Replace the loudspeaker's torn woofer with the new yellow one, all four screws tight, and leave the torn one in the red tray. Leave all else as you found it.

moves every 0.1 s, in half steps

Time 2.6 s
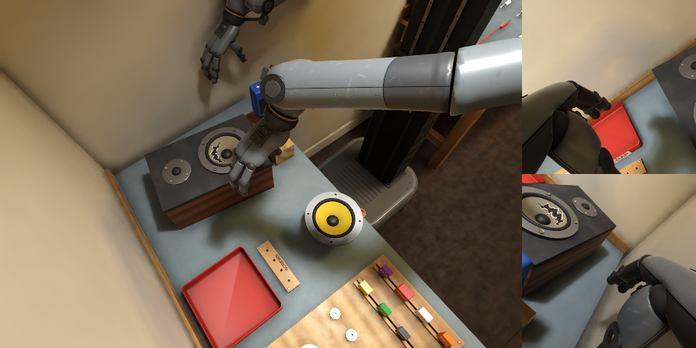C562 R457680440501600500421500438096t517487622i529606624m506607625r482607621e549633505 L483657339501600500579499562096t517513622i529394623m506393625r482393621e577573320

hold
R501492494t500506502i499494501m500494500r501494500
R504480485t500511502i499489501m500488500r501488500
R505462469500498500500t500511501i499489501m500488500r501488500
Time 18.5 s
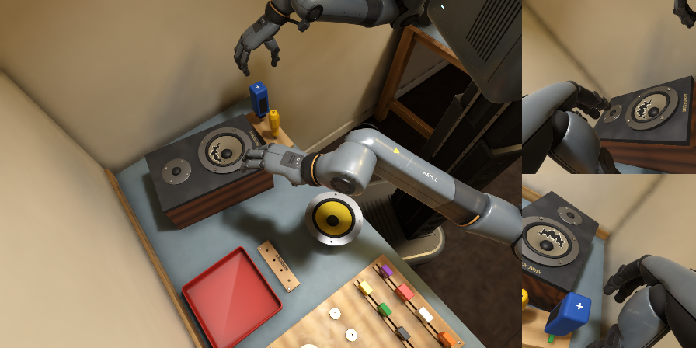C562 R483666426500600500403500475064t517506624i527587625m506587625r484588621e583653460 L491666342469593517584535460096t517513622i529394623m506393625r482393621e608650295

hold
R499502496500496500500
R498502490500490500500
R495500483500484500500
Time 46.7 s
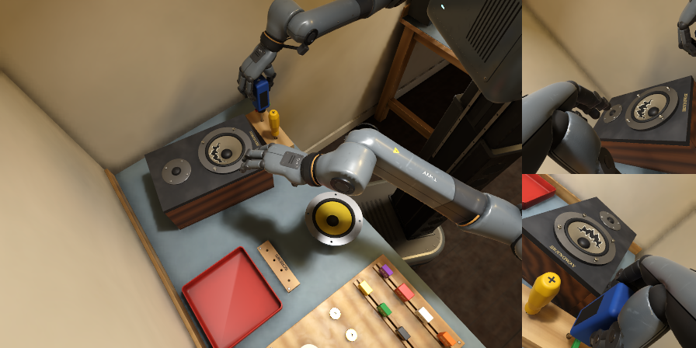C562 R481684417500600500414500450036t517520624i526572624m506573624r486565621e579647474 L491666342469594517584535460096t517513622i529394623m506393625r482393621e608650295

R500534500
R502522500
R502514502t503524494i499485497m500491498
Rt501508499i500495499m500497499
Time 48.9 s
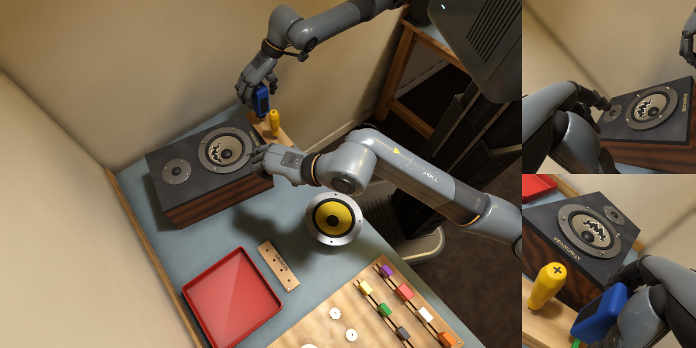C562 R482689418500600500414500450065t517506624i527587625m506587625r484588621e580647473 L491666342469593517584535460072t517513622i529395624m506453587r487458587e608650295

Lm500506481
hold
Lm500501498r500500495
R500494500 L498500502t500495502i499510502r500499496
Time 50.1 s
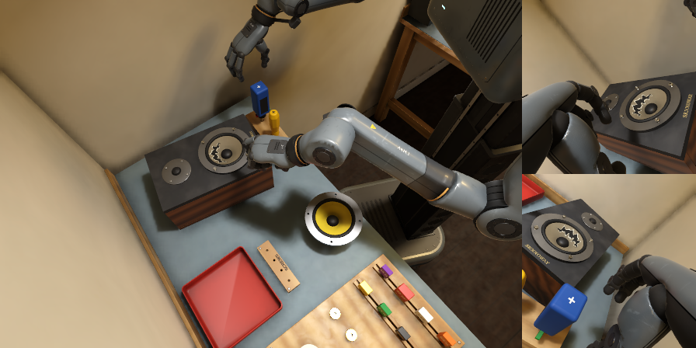C562 R477671428500600500414500450065t517506624i527587625m506587625r484588621e575642479 L485671351477597511593525473030t517488613i526426609m506456575r487459567e599654308

R475498553 L480514528496486490500t500490495i500505500
R487498531 L482514527496486490500t500491498i500504500
R496498511 L482514525498486490500t500496499e464496514
L480514526499486492500t500498500e457492497
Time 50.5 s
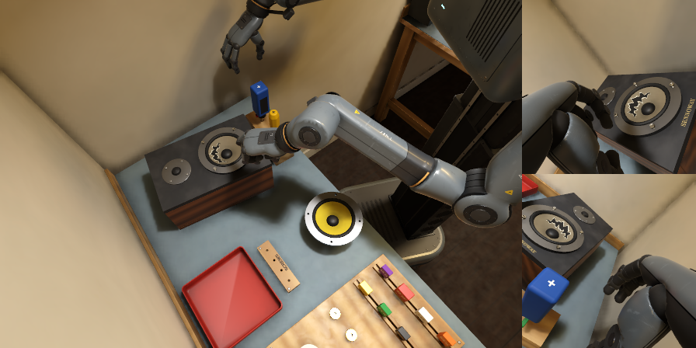C562 R473671436500600500414500450065t517506624i527587625m506587625r484588621e574640482 L481674358485599506597516484015t517477608i526434609m506456575r487459567e592655315

L480516526497486492500t500499500e455490496
R500500498 L480514528496486490500t500497500e455488500
L480514528498486490500t500499499i500502499e454484502
L480514528498486490500t500496499i499505498m500500498r500500498e454482502
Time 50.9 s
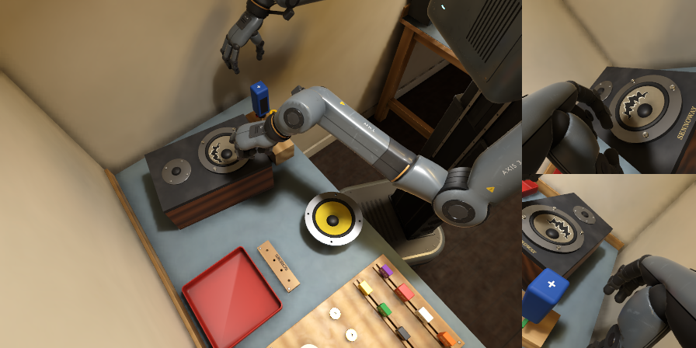C562 R473671436500600500414500450065t517506624i527587625m506587625r484588621e574641482 L477677363490599503599510493013t517475608i526434609m506456575r487459567e582652314

L480514528498486490500t500499500i500501500m500500499r500501500e452482504
L482514525498486490500t500497499i500502499m500500499r500500499e452480506
L482514525498486490500t500500501i500497501m500500501r500500501e455478508
R500500500 L483516521499488492500e461480507
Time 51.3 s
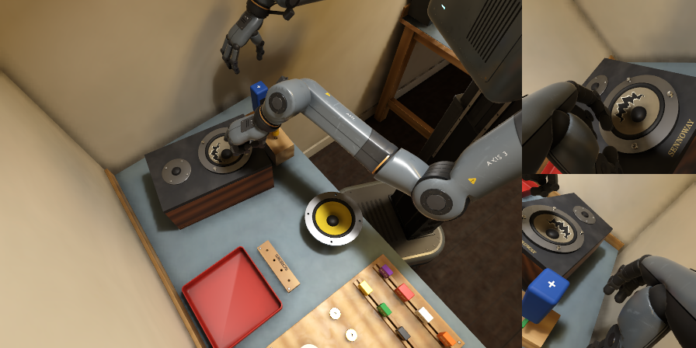C562 R473671436500600500414500450065t517506624i527587625m506587625r484588621e574640481 L473681369499600501600501505010t517473607i526436608m506456574r487459566e571647316

L488518514499492496500e474486502
L495518507500496498500e486492498
L498520502e493494493
L500522500e494496489
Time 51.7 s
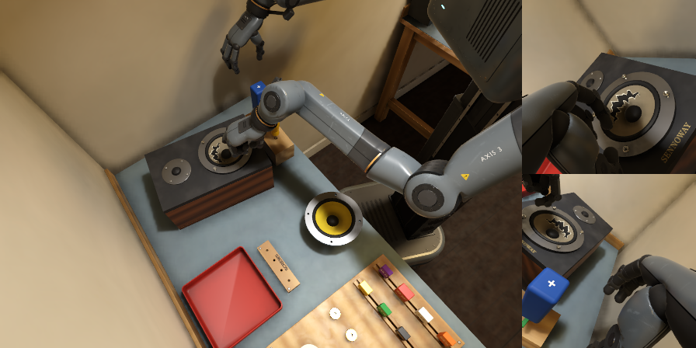C562 R473671436500600500414500450065t517506624i527587625m506587625r484588621e574640482 L472686371500600500600500508011t517473608i526435609m506456575r487459567e567645316

L502522500e496494489
L500522500e496494489
L500520500e494494491
L500518498e497496492
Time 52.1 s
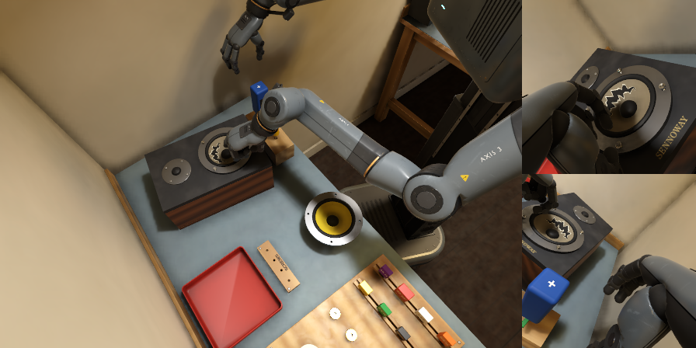C562 R473671436500600500414500450065t517506624i527587625m506587625r484588621e574640482 L472690371500600500600500508011t517473608i526435609m506456575r487459567e566644314

L500512500e499498496
L500506500
hold
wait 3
L500506498t500499499
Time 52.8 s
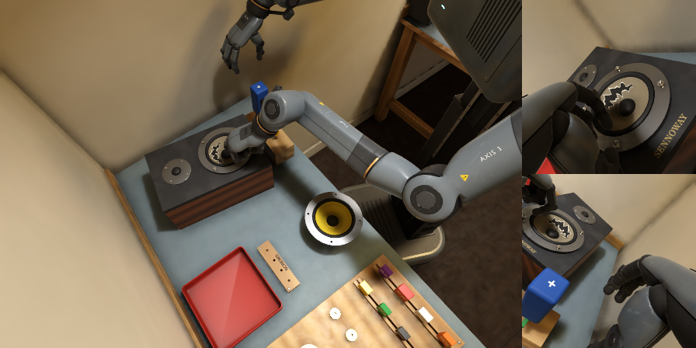C562 R473671436500600500414500450065t517506624i527587625m506587625r484588621e574640481 L472692371500600500600500508011t517473608i526435609m506456575r487459567e566643313

L500512498t501495498i500504498m500500499r500500499
L500518498t500497500i500502500m500499500r500501500
L500518498t500497499i500503499m500500499r500500499
L500514498t500493498i499506498m500500497r500500497
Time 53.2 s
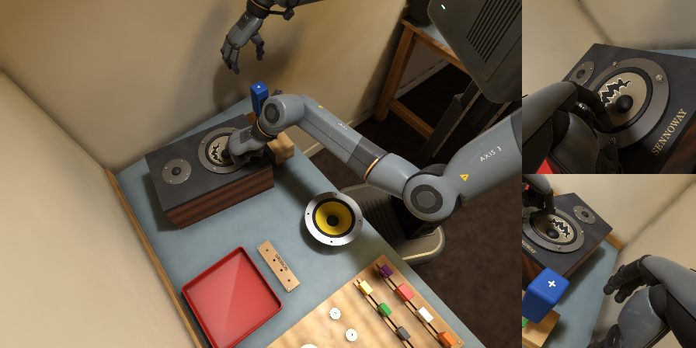C562 R473671436500600500414500450065t517506624i527587625m506587625r484588621e574640481 L472695370500600500600500508007t518470607i525437608m506456574r487460567e566644314

L500510498t500502500i500500501m500500501r500499500
Lt500498499i500504499m500500499r500500499
Lt499503502i500497502m500500502r500500502
hold
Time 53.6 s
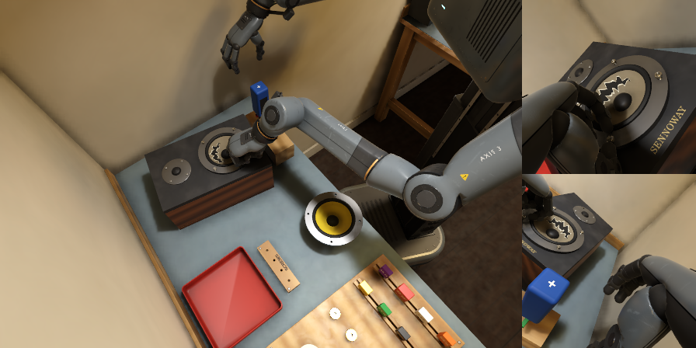C562 R473671436500600500414500450065t517506624i527587625m506587625r484588621e574640481 L472696370500600500600500507003t518468606i525440608m506456574r487459566e566644314

hold
L502502500t500502501
Lt500498501i500502500
Lt500495500i500505500
hold
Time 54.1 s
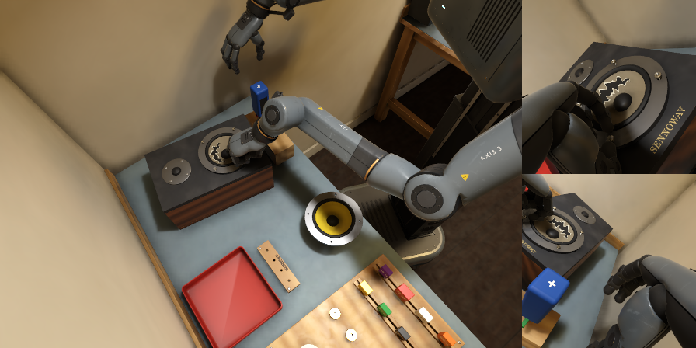C562 R473671436500600500414500450065t517506624i527587625m506587625r484588621e574640481 L472696370500600500600500507001t517466607i525441609m506456575r487459567e566644314

L500504500i500498500
Lt500502500i500500499
Lt500501500i500501500m500500498r500500498
Lm500500497r500500497
Li500502500
